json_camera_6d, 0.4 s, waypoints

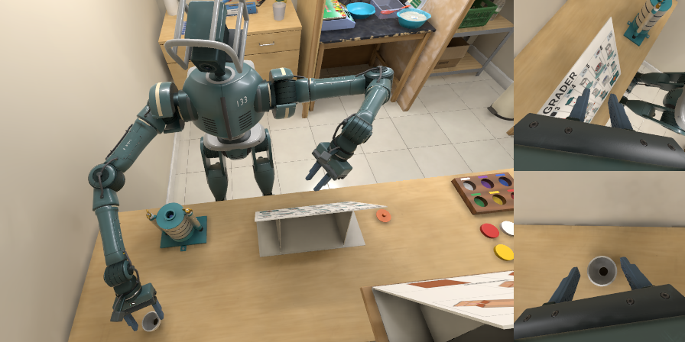R -355 488 793, 25 90 37, -93 33 -17, 74. L 179 35 765, -39 68 62, -46 -73 51, 34. Base. Camera 983, -6 -56 -83
{"right": {"position": [-0.355, 0.488, 0.793], "rotation": [0.275, 0.302, -0.913, -0.929, 0.327, -0.172], "gripper": 0.074}, "left": {"position": [0.179, 0.035, 0.765], "rotation": [-0.798, 0.083, -0.597, -0.457, -0.730, 0.508], "gripper": 0.034}, "base": [0.000, 0.000, 0.000]}

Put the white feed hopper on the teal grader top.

{"right": {"position": [-0.356, 0.504, 0.819], "rotation": [0.268, 0.304, -0.914, -0.933, 0.320, -0.167], "gripper": 0.074}, "left": {"position": [0.179, 0.035, 0.765], "rotation": [-0.798, 0.083, -0.597, -0.457, -0.730, 0.508], "gripper": 0.034}, "base": [0.000, 0.000, 0.000]}
